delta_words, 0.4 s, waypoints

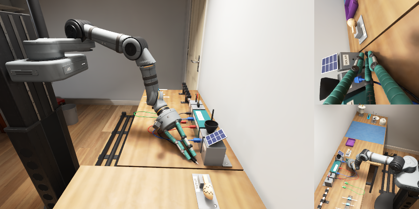R 134 435 455, 50 55 -67, -86 42 -29, 16. Base. Camera 457, 0 42 91, 100 1 0

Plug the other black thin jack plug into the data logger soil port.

R left 8 up 38 away 7 tipnear 4 ccw 8 tipright 1 close 16 B500500500
